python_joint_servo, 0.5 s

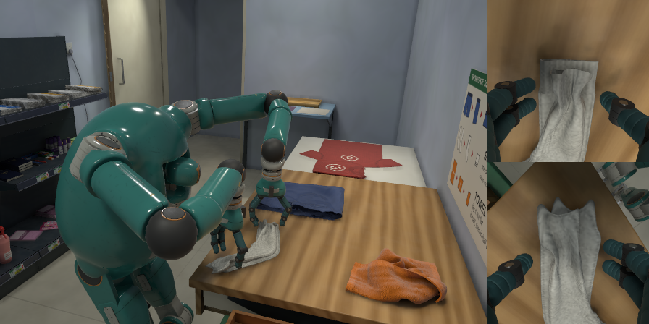R joints 81 53 -65 130 82 -93 -50, 331 -107 894, -1 0 -100, -80 60 1, 72, tips 0 -45 145, 12 44 147, -12 44 147. L joints 103 58 -90 120 -89 73 97, 387 120 894, -1 0 -100, 97 23 -1, 66, tips 0 42 145, 12 -41 147, -12 -41 147. Torso joints 458. Base. Camera 623 -974 1476, -27 91 -33, 96 29 3
right.servo_j([1.422, 0.927, -1.141, 2.276, 1.438, -1.621, -0.867])
right.gripper.move(0.072)
right.move_thumb(0.000, -0.045, 0.145)
right.move_index(0.012, 0.044, 0.147)
right.move_middle(-0.012, 0.044, 0.147)
left.servo_j([1.791, 1.014, -1.571, 2.103, -1.554, 1.281, 1.690])
left.gripper.move(0.066)
left.move_thumb(0.000, 0.042, 0.145)
left.move_index(0.012, -0.041, 0.147)
left.move_middle(-0.012, -0.041, 0.147)
torso.move(0.458)
base.move(0.000, 0.000, 0.000)

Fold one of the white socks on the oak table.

right.servo_j([1.438, 0.936, -1.124, 2.288, 1.468, -1.633, -0.860])
right.move_middle(-0.012, 0.043, 0.147)
left.servo_j([1.806, 1.030, -1.557, 2.108, -1.529, 1.296, 1.679])
